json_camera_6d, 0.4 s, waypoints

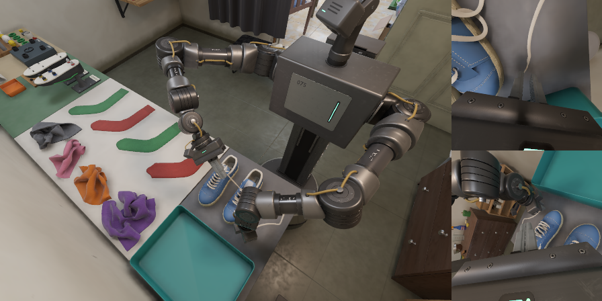R -11 84 734, 51 84 20, -83 42 37, 0. L 77 329 850, 2 56 83, 28 79 -55, 14. Base. Camera 920, -4 -56 -83
{"right": {"position": [-0.011, 0.084, 0.734], "rotation": [-0.225, 0.350, -0.909, -0.829, 0.421, 0.367], "gripper": 0.000}, "left": {"position": [0.077, 0.329, 0.850], "rotation": [0.961, -0.242, 0.137, 0.277, 0.790, -0.547], "gripper": 0.014}, "base": [0.000, 0.000, 0.000]}

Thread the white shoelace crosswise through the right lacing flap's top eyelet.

{"right": {"position": [-0.010, 0.084, 0.733], "rotation": [-0.224, 0.350, -0.909, -0.830, 0.420, 0.367], "gripper": 0.000}, "left": {"position": [0.100, 0.276, 0.794], "rotation": [0.842, -0.307, 0.444, 0.489, 0.782, -0.387], "gripper": 0.014}, "base": [0.000, 0.000, 0.000]}
